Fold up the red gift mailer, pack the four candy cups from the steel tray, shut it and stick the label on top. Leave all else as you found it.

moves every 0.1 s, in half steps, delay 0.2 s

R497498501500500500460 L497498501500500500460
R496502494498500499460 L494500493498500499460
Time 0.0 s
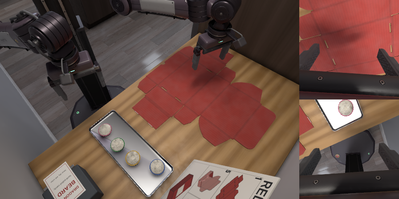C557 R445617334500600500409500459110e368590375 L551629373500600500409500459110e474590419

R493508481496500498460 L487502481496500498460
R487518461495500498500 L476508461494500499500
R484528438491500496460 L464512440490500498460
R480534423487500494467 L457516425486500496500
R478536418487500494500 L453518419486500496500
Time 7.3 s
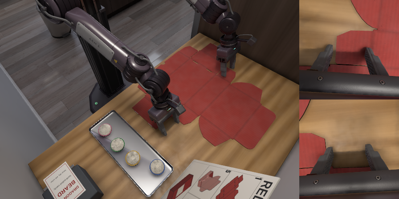C557 R514662322524594475429499430060e432569379 L583661389519594471429493430060e506571454

L497508501
R494510504 L494508504 B502500500
R490510508 L490508508 B505500500
R485510513 L485508513 B508500500
R481510518 L481508518 B511500500
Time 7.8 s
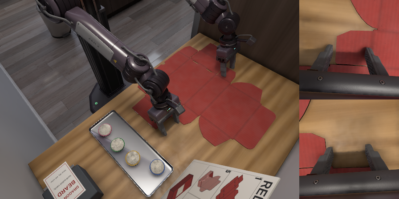C557 R514662322524594475429500430060e433570378 L583661389520594471429494430060e506571454

R477510520 L479508521 B512500500
R477510520 L479508521 B513500500
R477510520 L477508520 B513500500
R478510519 L480508520 B512500500
R482510516 L484508517 B510500500
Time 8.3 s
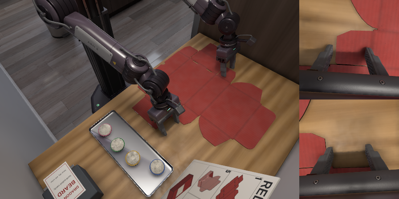C557 R514662322524594475429500430060e430573378 L583661389520594472429494430060e504574454

R485510513 L485508513 B507500500
B504500500
R494510504
hold
hold
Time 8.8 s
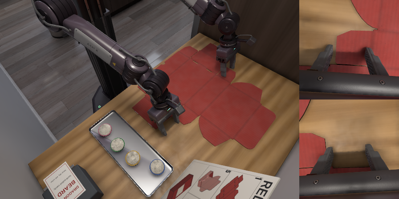C557 R514662322524594475429500430060e429575377 L583661389520594472429494430060e503576453

R506500505499500502500 L497502497499500502500
R510502511 L494502495
R512502512 L491502491
R506502511 L489500491
R505494509499500502500 L488494492
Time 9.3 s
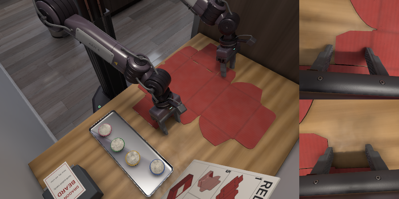C557 R516662323524594475429500430060e430575378 L583661388520594472429494429061e503576453

R505484509 L488484492
R510468511 L487470490
R512458517 L482460487
R520454524 L473454481496502505500
R526454529 L466454473495502506500
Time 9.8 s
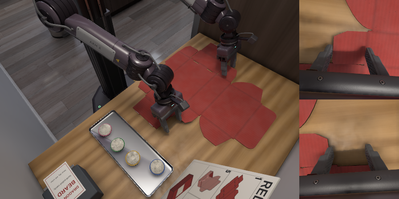C557 R517657323522594474428498431059e429576378 L582657387521594472429495429061e501577453

R535460538 L458464466495502506500e487500499
R542472543 L455474460495502506500e493500501
R545488547 L450490455494502508500e495500498
R544498542 L450504455492502512500e498500495
R542510539 L448520459492502512500e500498491
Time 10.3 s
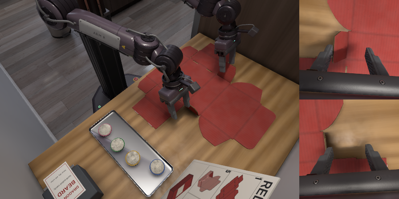C557 R526647333523594475429498430060e432575380 L573645379519593469429491430061e497577455

R537520534 L449538462492502512500e501498489
R531530529 L459558470493500510500e506498487
R529538524 L473570481496500509500e508496486
R523536517 L487564494499500508500e508496486
R513520515 L492522490
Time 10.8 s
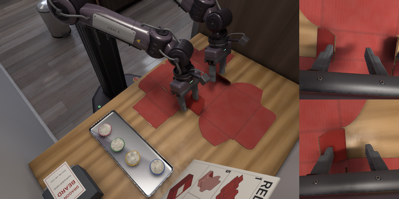C557 R534652341523594475428499430060e440573381 L562650369514593465430484431060e497577454

R495490506e494500489 L492492503501500498500
R482460496e474506484 L499462513502500495500
R469438477 L515438525506500492500
R465430466 L526432534510500492500
R484458473 L505464533511500494500
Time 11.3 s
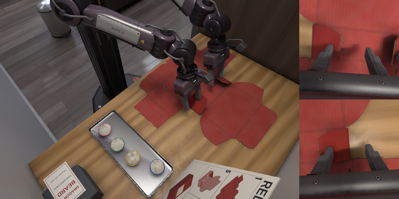C557 R535651342523594475429499430060e440573380 L563650369514593466430485431060e497577454

R506494487502500501500 L470502528513502495500
R520512494504500502500 L443528533517502497500
R524514496505500502500 L433538540518500499500
R521518497505500504500 L435550541515500505500
R518522495505500504500 L444558536510500507500
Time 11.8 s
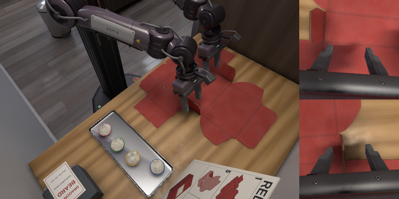C557 R535645337522595477429500430060e438573379 L557647378518596478428498430060e497579464

R514526498505500504500 L462554525506500505500
R510528502505500502500 L482544511
R505530504505500502500 L494530504
R500528504505500504500 L497516501
R499518506503500503500
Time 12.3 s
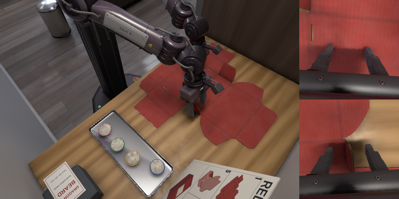C557 R539653336518597482429500430060e450567377 L547661385515598485429500430060e494579468

R498510504503500503500
R499504502502500501500
hold
hold
R496498500
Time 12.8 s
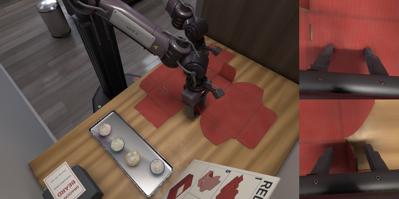C557 R540657337516597484429500430060e457561376 L547661385515598485429500430060e495579467

hold
hold
R496496500
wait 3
L498498499
hold
hold
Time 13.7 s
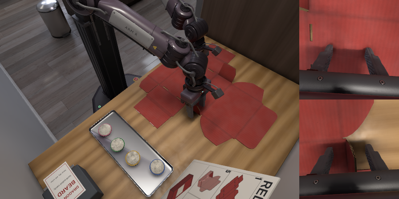C557 R540657337516597484429500430060e456562376 L547661385515598485429500430060e495579467

hold
hold
R496496500500500500497 L499500502500500500540
L499500502500500500540
L499498502500500500540
R497498501500500500497 L499498502500500500540
